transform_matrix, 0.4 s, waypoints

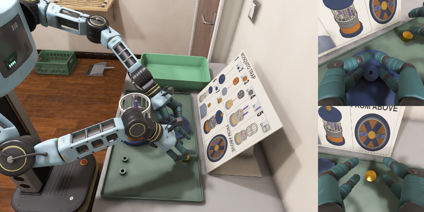R 725 -205 82, 75 15 -64, 19 -98 0, 42, tips 18 -29 131, 19 29 131, -19 29 131, -19 -30 131. L 699 -51 52, 67 -41 -62, -53 -85 0, 3, tips 19 12 128, 19 -7 126, -19 -20 130, -19 20 131. Base. Camera 629 -642 673, -1 73 -68, 100 4 4
right matrix: 0.633 0.191 0.750 0.725 0.120 -0.982 0.148 -0.205 0.765 -0.004 -0.644 0.082; gripper: 0.042; thumb: 0.018 -0.029 0.131; index: 0.019 0.029 0.131; middle: -0.019 0.029 0.131; ring: -0.019 -0.030 0.131
left matrix: 0.526 -0.529 0.666 0.699 -0.329 -0.848 -0.415 -0.051 0.785 -0.001 -0.620 0.052; gripper: 0.003; thumb: 0.019 0.012 0.128; index: 0.019 -0.007 0.126; middle: -0.019 -0.020 0.130; ring: -0.019 0.020 0.131
base: 0.000 0.000 0.000

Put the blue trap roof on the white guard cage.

right matrix: 0.633 0.191 0.750 0.725 0.121 -0.982 0.148 -0.205 0.764 -0.003 -0.645 0.082; thumb: 0.019 -0.029 0.131
left matrix: 0.500 -0.593 0.631 0.701 -0.371 -0.805 -0.462 -0.063 0.782 -0.003 -0.623 0.201; middle: -0.019 -0.006 0.125; ring: -0.019 0.005 0.126
